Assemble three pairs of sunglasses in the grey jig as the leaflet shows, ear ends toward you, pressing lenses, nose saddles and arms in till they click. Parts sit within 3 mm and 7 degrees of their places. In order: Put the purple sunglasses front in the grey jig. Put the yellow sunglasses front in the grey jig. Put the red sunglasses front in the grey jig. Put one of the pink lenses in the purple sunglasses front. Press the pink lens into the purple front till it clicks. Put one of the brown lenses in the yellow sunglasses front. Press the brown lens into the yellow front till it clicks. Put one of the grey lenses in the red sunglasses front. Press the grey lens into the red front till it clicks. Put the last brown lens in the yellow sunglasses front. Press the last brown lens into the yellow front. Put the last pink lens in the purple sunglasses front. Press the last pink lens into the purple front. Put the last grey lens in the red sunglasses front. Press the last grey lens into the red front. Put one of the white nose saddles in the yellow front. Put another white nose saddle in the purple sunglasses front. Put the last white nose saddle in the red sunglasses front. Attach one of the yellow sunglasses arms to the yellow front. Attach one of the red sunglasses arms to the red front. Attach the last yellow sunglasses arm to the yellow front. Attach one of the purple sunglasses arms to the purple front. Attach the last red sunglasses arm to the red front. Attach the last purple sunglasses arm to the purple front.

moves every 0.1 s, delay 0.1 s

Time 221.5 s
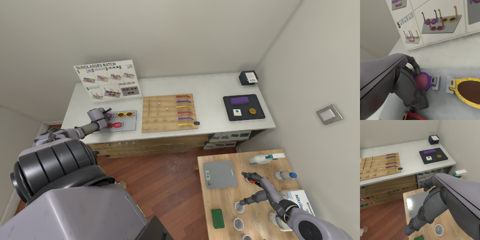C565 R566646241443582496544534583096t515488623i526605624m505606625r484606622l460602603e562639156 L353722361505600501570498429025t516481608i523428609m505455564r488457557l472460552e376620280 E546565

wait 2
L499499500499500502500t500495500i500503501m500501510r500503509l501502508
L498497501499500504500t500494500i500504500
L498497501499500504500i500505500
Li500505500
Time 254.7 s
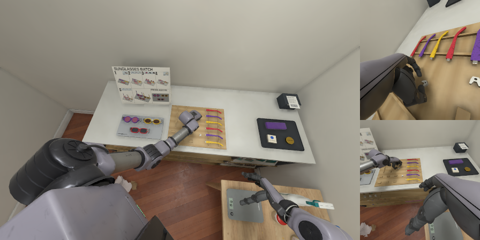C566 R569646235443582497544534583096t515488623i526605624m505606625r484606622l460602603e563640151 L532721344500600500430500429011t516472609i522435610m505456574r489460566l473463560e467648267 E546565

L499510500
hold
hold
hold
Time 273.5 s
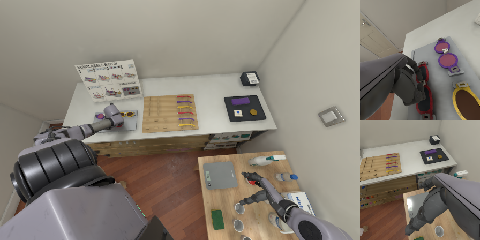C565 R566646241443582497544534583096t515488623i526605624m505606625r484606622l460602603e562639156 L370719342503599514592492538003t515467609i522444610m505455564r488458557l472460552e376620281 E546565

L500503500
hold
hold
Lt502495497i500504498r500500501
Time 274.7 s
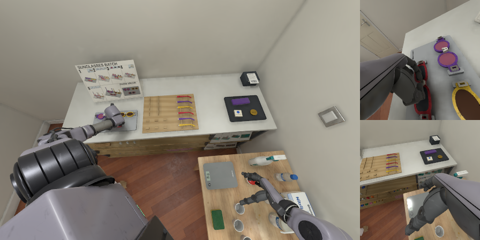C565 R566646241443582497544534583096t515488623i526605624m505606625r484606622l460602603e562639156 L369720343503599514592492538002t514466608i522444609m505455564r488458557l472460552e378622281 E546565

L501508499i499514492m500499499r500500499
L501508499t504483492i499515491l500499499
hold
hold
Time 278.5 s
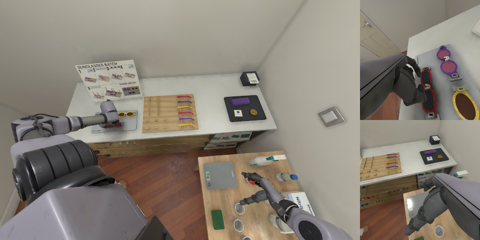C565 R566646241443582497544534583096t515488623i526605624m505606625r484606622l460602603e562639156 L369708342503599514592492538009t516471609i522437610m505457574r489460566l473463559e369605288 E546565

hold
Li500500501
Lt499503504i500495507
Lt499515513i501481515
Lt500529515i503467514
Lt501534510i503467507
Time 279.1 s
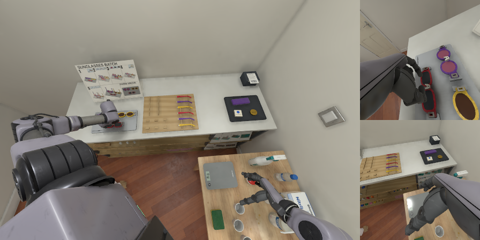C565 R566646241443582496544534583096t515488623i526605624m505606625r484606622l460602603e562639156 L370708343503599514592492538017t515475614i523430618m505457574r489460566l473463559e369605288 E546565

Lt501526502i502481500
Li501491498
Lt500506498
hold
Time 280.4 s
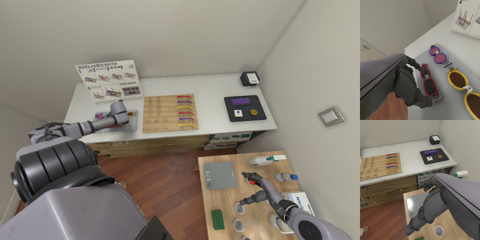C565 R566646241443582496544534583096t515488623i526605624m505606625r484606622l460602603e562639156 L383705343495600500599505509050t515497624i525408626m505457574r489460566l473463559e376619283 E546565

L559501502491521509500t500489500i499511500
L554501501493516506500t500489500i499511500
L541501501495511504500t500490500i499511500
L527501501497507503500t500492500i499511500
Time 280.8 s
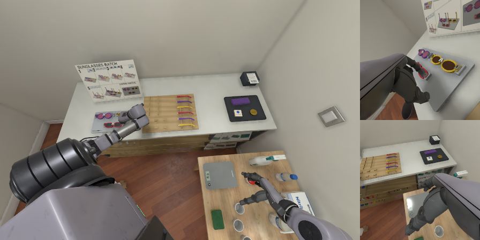C565 R567646241443582496544534583096t515488623i526605624m505606625r484606622l460602603e562639156 L406705344481598489596516477030t515484624i523422626m505457574r489460566l473463559e398641275 E546565

L513500500t500493500i500506500
L505500500t500498500i500504500
hold
Lt500496499i500507498m500500499r500500499
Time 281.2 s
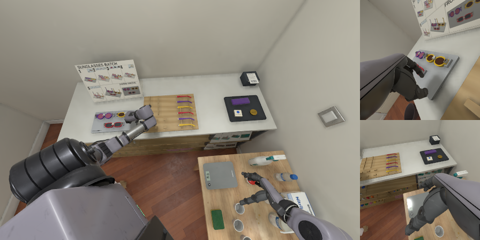C565 R566646241443582496544534583096t515488623i526605624m505606625r484606622l460602603e562639156 L414705344478597488594518470017t515476624i522432626m505457574r489460566l473463559e406645274 E546565

Lt500498500i500501500m500499500r500501500 B501500498
Li500499500r500500501 B503497489
Lm500500501r500500501 B508492473
B514486456
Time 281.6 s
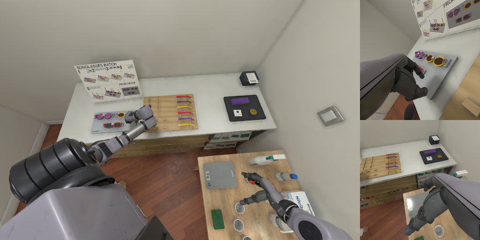C565 R567646240443582497545534583096t515488623i526605624m505606625r484606622l460602603e562639156 L415705344478597488594518470014t515474624i522434626m505456574r489460566l473463559e407645274 E546565

B517483445
B518481440
B516483445
B513487456
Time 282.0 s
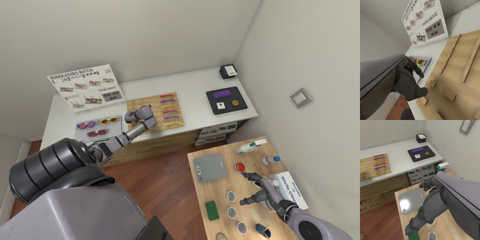C565 R566647240443582498546534582096t515488623i526605624m505606625r484606622l460602603e560640155 L416706346478597488593518468015t515474624i522433626m505457575r489460566l473463559e407646276 E546565

B508493475
hold
L498500500500501500500
hold
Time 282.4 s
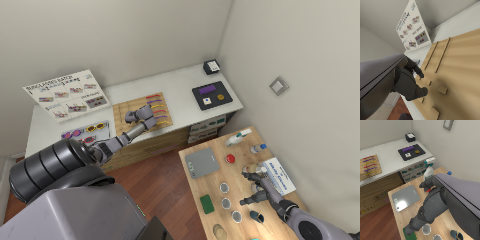C565 R567645240443582496544534583096t515488623i526605624m505606625r484606622l460602603e562638155 L414704342478597488594518471015t515474624i522433626m505457575r489460566l473463559e407644272 E545565

L500500500500500500500
hold
hold
hold
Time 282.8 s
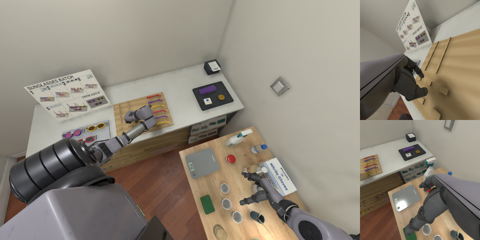C565 R566644237443582497545534583096t515488623i526605624m505606625r484606622l460602603e561638153 L414703342478597488593518469015t515474624i522433626m505457575r489460566l473463559e407643271 E546565

L512500500498503501500
L527500501497507503500
L543501501495511504500
L552501502493514505500
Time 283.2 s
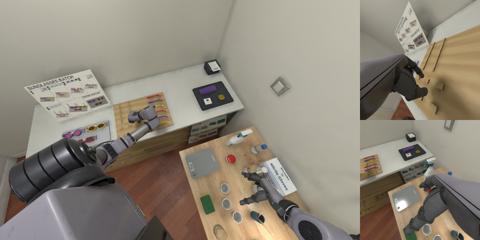C565 R567644237443582497545534583096t515488623i526605624m505606625r484606622l460602603e561638153 L422703342474596486591519462015t515474624i522433626m505457575r489460566l473463559e412645271 E546565

L557502502491520507500
L558504502488526510500
L553513500487528510500
L546520501488527509500
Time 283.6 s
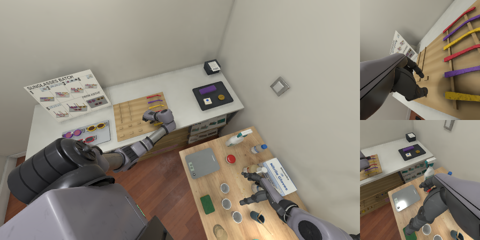C565 R566644237443582497545534583096t515488623i526605624m505606625r484606622l460602603e561638153 L446704342458589483571521432015t515474624i522433626m505457575r489460566l473463559e436650268 E546565

L533520500491521507500
L521514500494514505500
L510508500497507502500
L503503500
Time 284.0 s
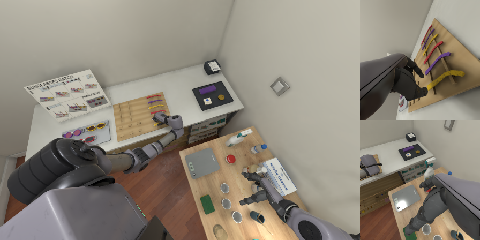C565 R566644237443582497545534583096t515488623i526605624m505606625r484606622l460602603e561638153 L458711342444582485548517414015t515474624i522433626m505457575r489460566l473463559e450650266 E546565

hold
hold
L500500500500500500500
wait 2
L499509500
L499518500500501500500
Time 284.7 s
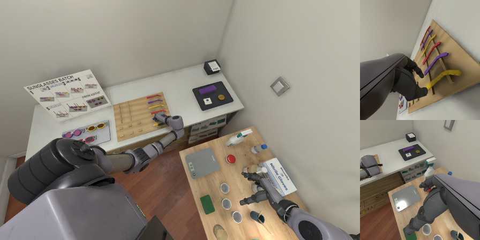C565 R566644237443582497545534583096t515488623i526605624m505606625r484606622l460602603e561638153 L459711342444582485547517413015t515474624i522433626m505457575r489460566l473463559e450650266 E546565

L499518500
L500513500
L500507500
hold
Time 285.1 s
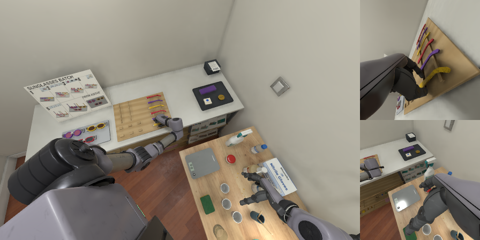C565 R566644237443582497545534583096t515488623i526605624m505606625r484606622l460602603e561638153 L458718342444582486547517413015t515474624i522433626m505457575r489460566l473463559e452650268 E546565

hold
hold
L500500500t500496500i500503500
Lt500495500i500505500
Lt500495500
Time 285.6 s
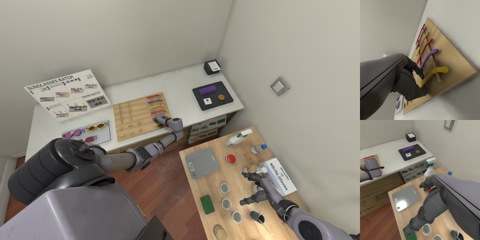C565 R566644237443582497545534583096t515488623i526605624m505606625r484606622l460602603e561638153 L458719342444582486547516413012t515472624i522434626m505457575r489460566l473463559e452649268 E546565

Lt500495500i500505500
Lt500496500i500505500
Lt500496500i500505500
Lt500496500i500505500
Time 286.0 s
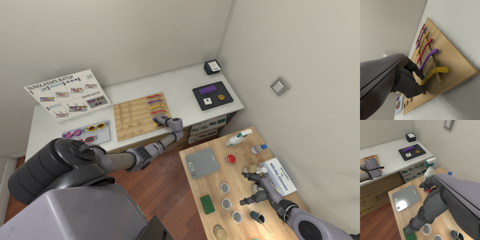C565 R566644237443582497545534583096t515488623i526605624m505606625r484606622l460602603e561638153 L458719342444582486547516413003t515467624i522440626m505457575r489460566l473463559e452649268 E546565

Lt500499499i500502499
Lt501493498i500507497m500500498r500500498l500500499
Lt501487496i499512495m500500497r500500497l500500498
Lt502484495i499515494m500500497r500500497l500500497
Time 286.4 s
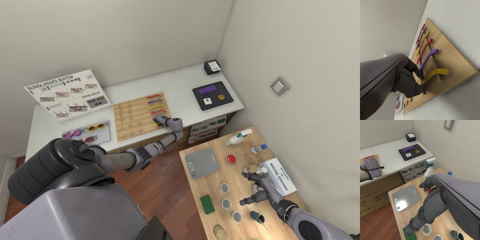C565 R566644237443582497545534583096t515488623i526605624m505606625r484606622l460602603e561638153 L458719342444582486547517413002t515466624i521442625m505457574r489460566l473463559e452649268 E546565

Lm500500497r500500497
Li499515494m500500497r500500497l500500498
Lt504485495m500500497r500500497l500500498
Lm500500497r500500497l500500498
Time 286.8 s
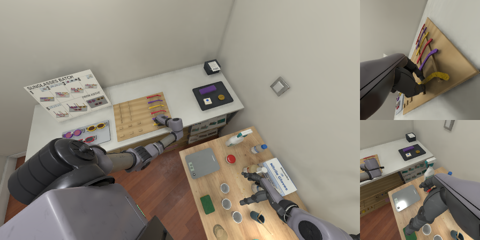C565 R566644237443582497545534583096t515488623i526605624m505606625r484606622l460602603e561638153 L458719342444582486547517413000t513464624i521443625m505456569r489460561l473462555e452649268 E546565

hold
Lm500500497r500499497l500499498
L500493500t505486495i499513495m500500497l500499498
L500482500t505487496m500500497r500499498
L501472505500501493500t504488496i499512495m500499498r500499499l500499498
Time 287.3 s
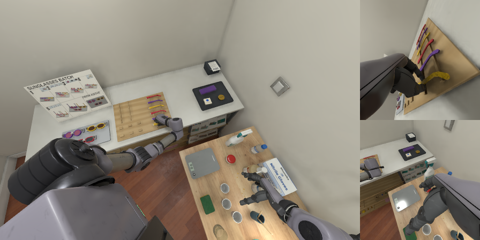C565 R566644237443582497545534583096t515488623i526605624m505606625r484606622l460602603e561638153 L458717342444582486546516413000t514464624i521443625m505456565r488459557l473462553e452650268 E546565

L504466511501504482500m500499498r500499499
L507468518501507473500t503489496r500499499l500499499
L509474522501509468500i499511496r500499499l500499500
L512483526502510467500l500499500
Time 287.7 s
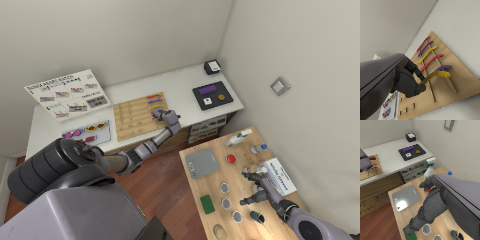C565 R566644237443582497545534583096t515488623i526605624m505606625r484606622l460602603e561637153 L462704348470595490543504410000t514465624i521443625m505455563r488458556l472461551e441651264 E546565

L516492532502510467500
L517498531501507473500
L514498525501504481500
L509500516501502488500
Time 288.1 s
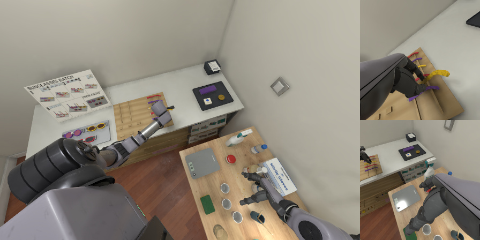C565 R567644237443582497545534583096t515488623i526605624m505606625r484606622l460602603e561638153 L470701360511599493530490405000t514464624i521443625m505455563r488457556l472460551e425648272 E546565

L503501507
hold
L500500501500500500500
hold
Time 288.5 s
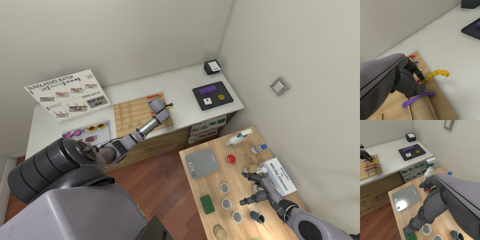C565 R567644237443582497545534583096t515488623i526605624m505606625r484606622l460602603e561638153 L472701363518598493528488405000t514464624i521443625m505455563r488457556l472460551e423647275 E546565

hold
B498501503
B494503513
B488506527
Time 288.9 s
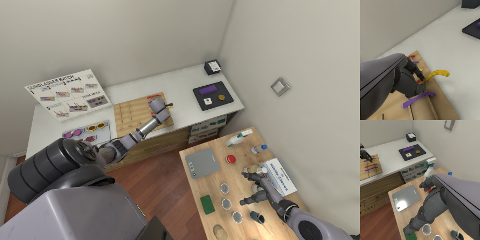C565 R566644237443582497544534583096t515488623i526605624m505606625r484606622l460602603e561638153 L471701363518598493528488405000t514464624i521443625m505455563r488457556l472460551e423647275 E546565

B482509540
B477512552
Lt504489497 B473514562
B469515568
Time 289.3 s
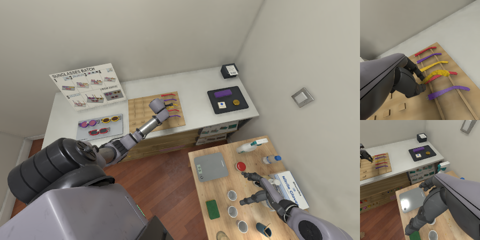C564 R561643246443582494541534585096t515488623i526605624m505606625r484606622l460602603e559637160 L460700368518598494532488406000t514464624i521443625m505455563r488457556l472460551e419646279 E546565

B467515572
B466516575
B467516574
B468515569
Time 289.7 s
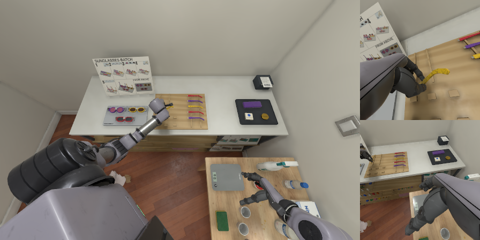C565 R567646243443582495541534584096t515488623i526605624m505606625r484606622l460602603e565639157 L467702366518598493531488406001t515465624i521443625m505455563r488457556l472460551e426649278 E546565

B472513562
B476511553
B482509540
B488506528
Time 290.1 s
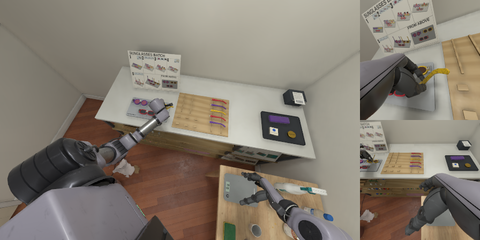C565 R566646242443582496544534583096t515488623i526605624m505606625r484606622l460602603e562639157 L469702367518598493529488405001t515465624i521443625m505455563r488457556l472460551e424649279 E546565

B494503514
hold
hold
hold
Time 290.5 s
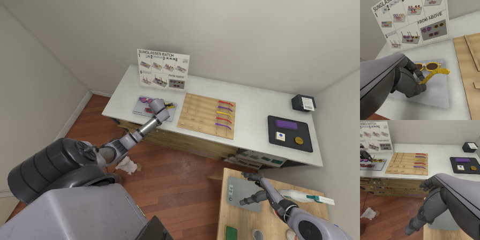C565 R564641240443582497544534583096t515488623i526605624m505606625r484606622l460602603e558634156 L468697366518598493528488405001t515465624i521443625m505455563r488457556l472460551e420644277 E546565

hold
L506500511500502492500
L513501522501504482500
L517501531501506472500
